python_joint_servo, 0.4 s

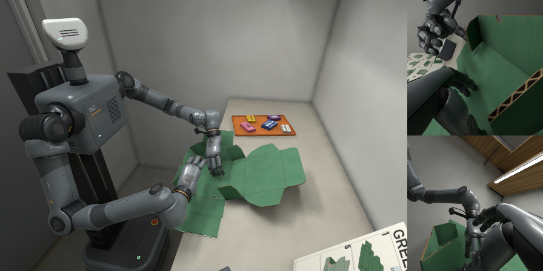R joints 9 23 0 106 108 -74 -56, 500 -79 934, 2 81 -59, 22 57 79, 78, tips 17 1 124, 28 95 125, 6 95 125, -17 95 121. L joints 35 39 -39 106 67 -61 -48, 579 38 869, 35 -7 -93, 4 100 -6, 82, tips 14 4 123, 28 -94 125, 6 -94 125, -17 -95 121. Torso joints 622. Base. Camera 678 -671 1483, -18 83 -53, 98 20 -3
right.servo_j([0.156, 0.405, 0.004, 1.854, 1.891, -1.287, -0.974])
right.gripper.move(0.078)
right.move_thumb(0.017, 0.001, 0.124)
right.move_index(0.028, 0.095, 0.125)
right.move_middle(0.006, 0.095, 0.125)
right.move_ring(-0.017, 0.095, 0.121)
left.servo_j([0.619, 0.682, -0.674, 1.852, 1.171, -1.073, -0.835])
left.gripper.move(0.082)
left.move_thumb(0.014, 0.004, 0.123)
left.move_index(0.028, -0.094, 0.125)
left.move_middle(0.006, -0.094, 0.125)
left.move_ring(-0.017, -0.095, 0.121)
torso.move(0.622)
base.move(0.000, 0.000, 0.000)

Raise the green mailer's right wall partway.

right.servo_j([0.116, 0.479, 0.112, 1.881, 1.909, -1.366, -1.092])
right.gripper.move(0.080)
right.move_thumb(0.017, -0.002, 0.124)
left.servo_j([0.614, 0.671, -0.685, 1.812, 1.192, -1.065, -0.875])
left.gripper.move(0.067)
left.move_thumb(0.017, -0.001, 0.124)
left.move_index(0.028, -0.095, 0.125)
torso.move(0.621)
